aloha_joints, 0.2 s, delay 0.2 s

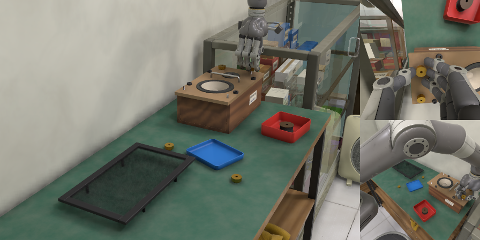R joints 64 55 30 76 -43 68 -121, 524 -462 161, 2 7 -100, 33 94 7, 24, tips 0 -21 175, 30 17 177, 0 26 179, -30 15 177. Torso joints 843. Base. Camera 378 1218 683, 22 -88 -41, -97 -24 -1
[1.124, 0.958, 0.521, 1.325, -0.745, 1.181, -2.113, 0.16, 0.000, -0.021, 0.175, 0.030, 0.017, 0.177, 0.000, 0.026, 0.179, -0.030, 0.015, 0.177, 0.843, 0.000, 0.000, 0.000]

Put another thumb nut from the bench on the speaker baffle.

[1.124, 0.962, 0.520, 1.328, -0.744, 1.170, -2.108, 0.06, 0.000, -0.016, 0.174, 0.030, 0.017, 0.177, 0.000, 0.014, 0.175, -0.030, 0.015, 0.177, 0.843, 0.000, 0.000, 0.000]
